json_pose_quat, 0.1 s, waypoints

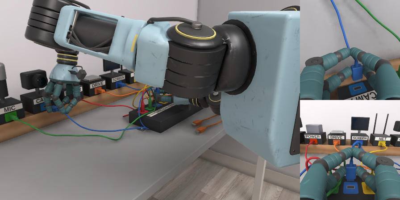R 534 100 105, 85 52 0, 52 -85 4, 0, tips 19 -1 129, 19 8 131, -19 16 131, -19 -13 130. L 533 415 70, -16 21 -97, -44 86 26, 0, tips 19 6 130, 19 -6 129, -19 -3 128, -19 27 134. Base. Camera -312 445 369, 89 -33 -32, -35 -94 0
{"right": {"position": [0.534, 0.100, 0.105], "rotation": [0.176, -0.677, -0.206, -0.684], "gripper": 0.000, "thumb": [0.019, -0.001, 0.129], "index": [0.019, 0.008, 0.131], "middle": [-0.019, 0.016, 0.131], "ring": [-0.019, -0.013, 0.130]}, "left": {"position": [0.533, 0.415, 0.070], "rotation": [0.053, 0.234, -0.963, -0.121], "gripper": 0.000, "thumb": [0.019, 0.006, 0.130], "index": [0.019, -0.006, 0.129], "middle": [-0.019, -0.003, 0.128], "ring": [-0.019, 0.027, 0.134]}, "base": [0.000, 0.000, 0.000]}

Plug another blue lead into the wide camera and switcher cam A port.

{"right": {"position": [0.535, 0.098, 0.083], "rotation": [0.179, -0.672, -0.209, -0.687], "thumb": [0.019, 0.030, 0.104], "index": [0.019, -0.037, 0.089], "middle": [-0.019, -0.031, 0.093], "ring": [-0.019, 0.032, 0.093]}, "left": {"position": [0.552, 0.428, 0.069], "thumb": [0.018, 0.001, 0.128], "index": [0.019, 0.001, 0.126], "middle": [-0.019, 0.011, 0.120], "ring": [-0.019, 0.011, 0.130]}, "base": [-0.001, 0.000, -0.001]}
